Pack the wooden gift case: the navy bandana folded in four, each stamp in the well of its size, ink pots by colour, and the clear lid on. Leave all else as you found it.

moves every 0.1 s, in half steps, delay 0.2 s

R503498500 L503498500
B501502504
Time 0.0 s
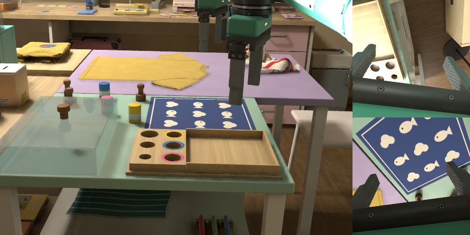C520 R527559545500600500462500407110e592517609 L533555433500600499462499408110e573521351

B503506516
B507512531
L500500497 B510518546
B512523557
B513526567
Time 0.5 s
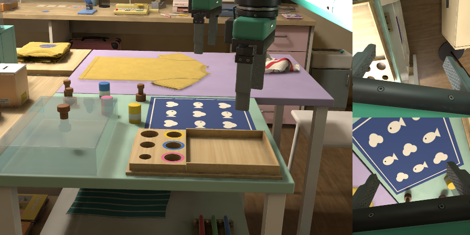C520 R521559534500600499468499405110e585517604 L534555423500600499468499405110e578521345

B514528572
B514529574
B514528570
B513526564
R502498506 B511522556
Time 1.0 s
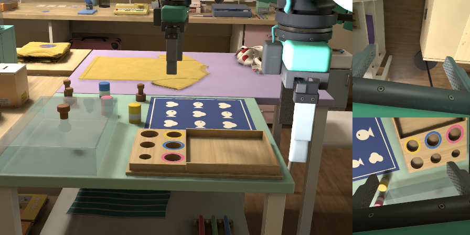C520 R502559485500600500493500400110e548517571 L542556380500600500493500400110e603521318

B508517544
B506511529
B503505513
hold
hold
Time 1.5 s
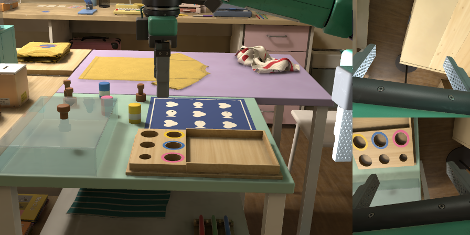C520 R497559451500600500509500400110e526517540 L554555355500600500509500400110e627521301

hold
hold
hold
hold
hold
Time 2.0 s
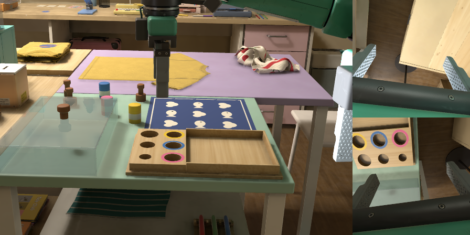C520 R497559452500600500509500400110e525517539 L554555355500600500509500400110e627521301

R506502519500506500460 L498502523500506500460
R507506536500514500460 L493506546500514500460
R512510559500522500460 L485510574500522500460
R515514575500528500470 L480514592500528500470
R516516582500532500500 L477516602498532501500e421428534
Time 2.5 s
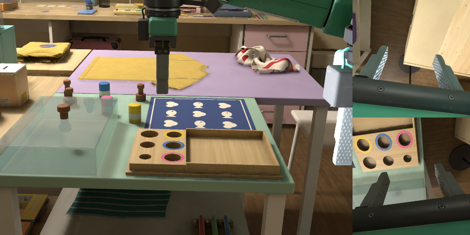C520 R498560457500600500502500400063e526518543 L552557361500600500502500400070e624518302

R517516583500532500500 L477516605501532502500e415430542
R518516582500532500500 L480516605501532502500e410440549
R518516582500532500500 L477518605501532502500e405446556
R517516583500534500500 L476518606501534502500e402452564
R517516583500534500500 L476518606501534502500e401460573
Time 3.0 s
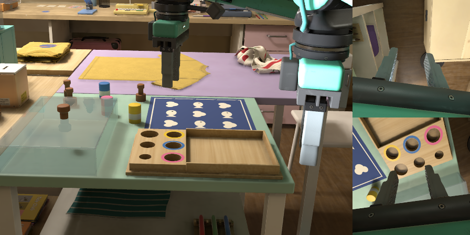C520 R502565478500600500474500404044e531520563 L547562388500600499474499404044e604501311

R517516583500532500500 L479518606501532502500e404470576
R517516583500532500500 L479518606501532502500e405478580
R517516583502532499500 L476518606501532502500e409484585
R518516582502532499500 L474518605500534500500e412492590
R517516581500532500500 L475516602500532500500e419498589
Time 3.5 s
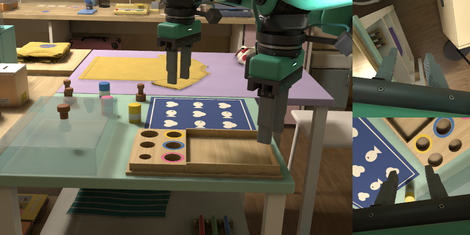C520 R506570500499600499446499416044e542524582 L540567416500600499446499416044e579490330

R517516581500532500500 L476518603501532502500e426504591
R517516581500532500500 L476518603501532502500e431508592
R517516581500534500500 L476518603501532502500e437514595
R519516579500532500500 L477518602501532502500e443518592
R519516579502532499500 L477520602501532502500e447524594
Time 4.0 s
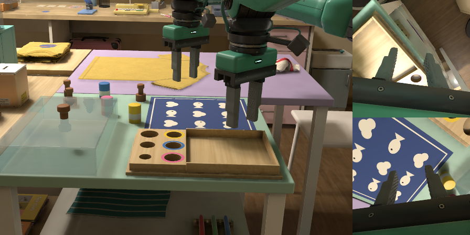C520 R510575521500600499423499436044e556527599 L534573444500600499423500436044e558489355

R517514581502532499500 L476520600501532502500e454526596
R517516581500532500500 L476520600501534502500e459530596
R519516579501532502500 L477518602501534502500e465532597
R517516578501534502500 L476518600501532502500e471534597
R517516578502534499500 L476518600501532502500e476538598
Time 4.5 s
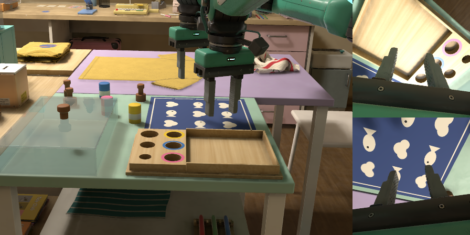C520 R515580543500600499408500461044e574531612 L528579472500600500408500462044e545495381

R516516579502532499500 L476518600501532502500e480542599
R517514578500530500500 L476518598500530500500e486544597
R516512573500530500500 L480518592500530500500e492544594
R514510559500524500500 L484512575501524502500e499534578
R510506539501516502500 L488506550501516502500
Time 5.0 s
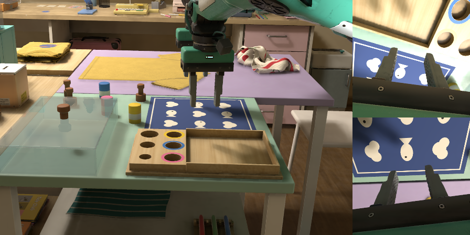C520 R519584564500600499400500490044e591535619 L522584499501600500401501490044e539505407

R506502519503508500500 L493502522501508502500
L500500506
R502498499500500500500
hold
hold
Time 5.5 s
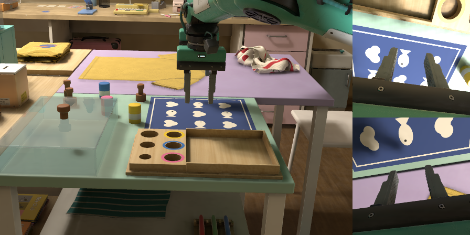C520 R520586572500600500400500501044e598536621 L520586509501600500400501501044e539510419

hold
R502496496 L502496496
R503494495
L502496496
hold
hold
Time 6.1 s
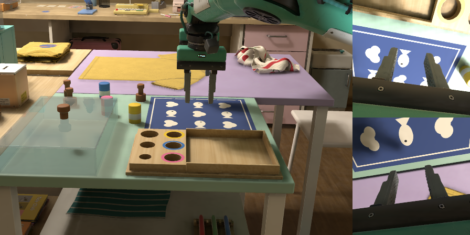C520 R520586572500600500400500501044e598536621 L520585509500600500400500500044e539510418

hold
R502520499 L507522502
R503544500 L511546504500502500500
R503566500501502502500 L514570507e495534518
R504574499 L512578508
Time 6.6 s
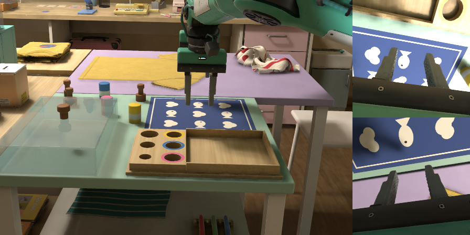C520 R520589571500600500400500501044e598536621 L520589509500600500400500501044e539511419

R504564499 L510566505
R504544499 L507546502
R502522499 L503524497500500500500
R503510497 L503512497
hold
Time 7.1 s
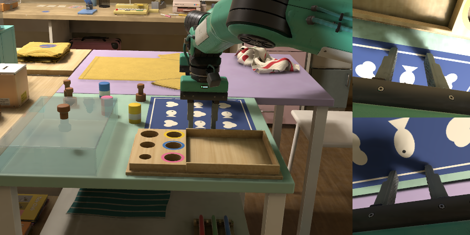C520 R521604572499600500400499502044e598538621 L522605511501600500400501501044e538519422

R502506499500500500494 L502508499500500500494
hold
R502506499500500500494 L500508497498500501494
hold
R500506500501500502494 L500508497500500500494
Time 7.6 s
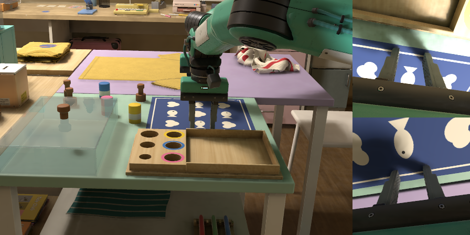C520 R521604572499600500400499501032e598538621 L523605511501600501400501501032e537520422

hold
R500506500500500500494 L500508497498500501494
hold
R502506499500500500494 L500508497500500500494
hold
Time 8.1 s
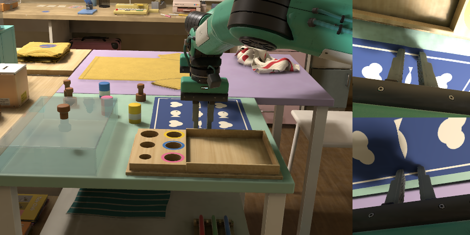C520 R521604572499600500400499501021e598538621 L523605511501600500400501501021e537520422

R502506499501500502494 L500508497500500500494
hold
R500506500500500500497 L500508497498500501497
hold
R503506500500502500497 L500508497500500500497
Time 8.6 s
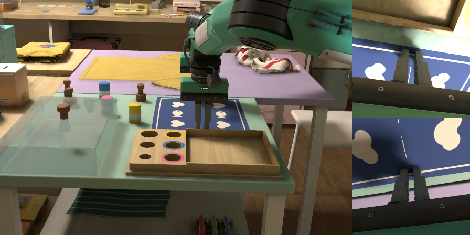C520 R521604571499600500400499501003e598538621 L523605511501600501400501501004e537520422

hold
hold
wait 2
R502508499502500499540 L500508497500500500540
R502508499502500499540 L500508497500500500540
R503508500502500499540 L500508497500500500540
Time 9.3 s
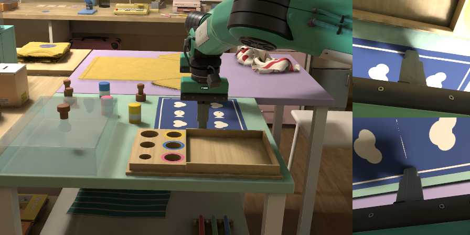C520 R521604571499600500400499502000e598538621 L523605511501600501400501501000e537520422

L502508499498500501526
hold
hold
L503508497500500500500
hold
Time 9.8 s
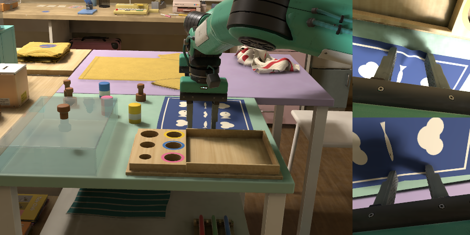C520 R520604571499600500400499502045e598538621 L522605511500600500400500501046e537520422

hold
R504496502 L503496497
R506484500500500500494 L504484499500500500494
R513478497 L508478503500502500500
R523478490501502502497 L512480505500504500493e505486512
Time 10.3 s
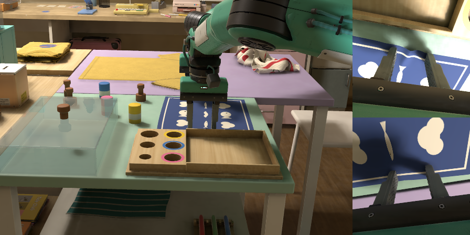C520 R521604572500600500400500502045e598538621 L522604511501600500400501502046e537520422

R528486489501504502500 L515488508498504501500e506490516
R526492490500506500500 L512492508500504503500
R516496494 L508496506
R507498496 L504498502
hold
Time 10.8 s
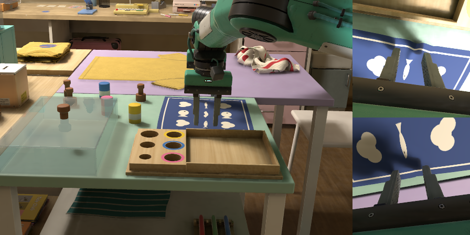C520 R526600570499600500400499505036e602538622 L525601513500600500400500505036e538517423

hold
R502506499 L502506499
R502514499 L502514499
R502518499 L502518499
R502516499 L503518497
R502512499 L503514497
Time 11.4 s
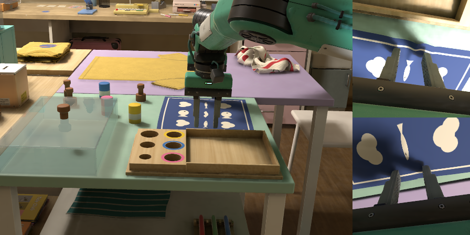C520 R526603570499600501400499505036e602538622 L525603513500600500400500505036e538518424

R502506499 L502508499
hold
R502508499 L502508499500500500494
hold
L500508497500500500494
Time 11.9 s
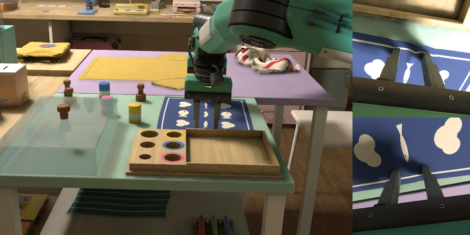C520 R526604570499600500400499505036e602538622 L525605513501600500400501505035e538520424

hold
L500508497498500501494
hold
L502508499500500500494
hold
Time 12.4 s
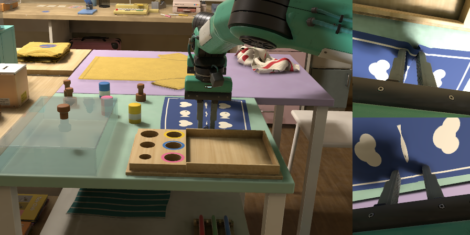C520 R526604570499600500400499505036e602539622 L525605513501600500400501505018e538520424

L499508498500500500496
hold
L500508497498500501497
hold
L502508499500500500497
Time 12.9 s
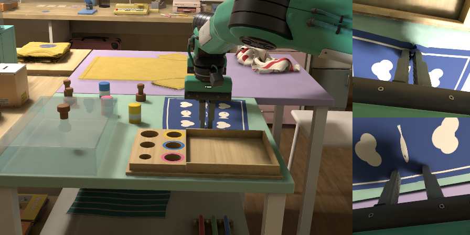C520 R526604570499600500400499505036e602539622 L525605513501600500400501505002e538521424

hold
hold
L502508499500500500504
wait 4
L501492502
L503478503e504486507
L501464504
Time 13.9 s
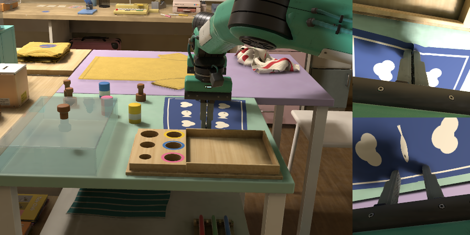C520 R526604570499600500400499505036e602539622 L525605513501600500400501505002e538521424

L501458504
L500458506
L501458507
L502460506
L501466504
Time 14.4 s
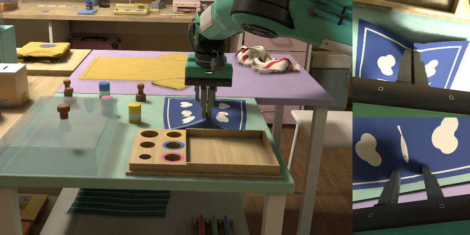C520 R526604570499600500400499505036e602538622 L525595514501600500400501505002e539516424

L501478502
hold
hold
hold
hold
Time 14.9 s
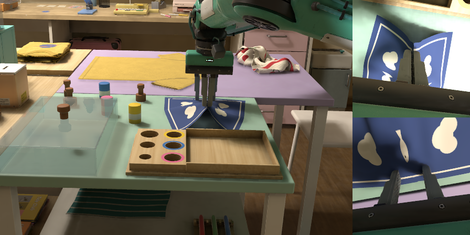C520 R526604570499600500400499505036e602538622 L525590515501600500400501505002e540513425

hold
L500500500
hold
hold
L502500499
Le502496506
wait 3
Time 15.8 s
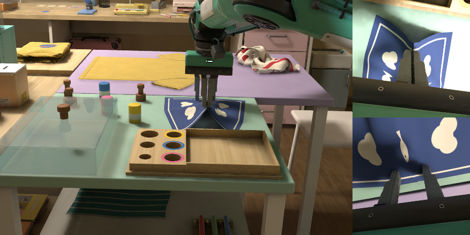C520 R526604570499600500400499505036e602538622 L525590516501600500400501505002e540513425

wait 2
L501484502
L501468507
L501462510
L502466509
L501478504
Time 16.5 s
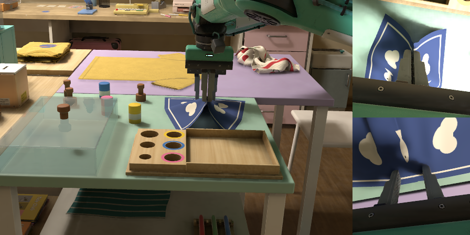C520 R526604570499600500400499505036e602538622 L525586517501600500400501505002e540511425

hold
hold
hold
hold
hold
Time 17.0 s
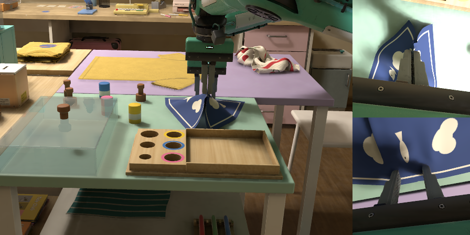C520 R526604570499600500400499505036e602538622 L525582518501600500400501505002e541510426

hold
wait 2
R502510499501500502494
hold
R502510499500500500494 L502498499
hold
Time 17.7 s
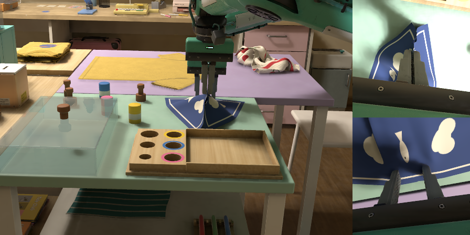C520 R526604570499600500400499505031e602538622 L525583518501600500400501505002e541510426

R502510499501500502497
hold
hold
R502510499500500500500
hold
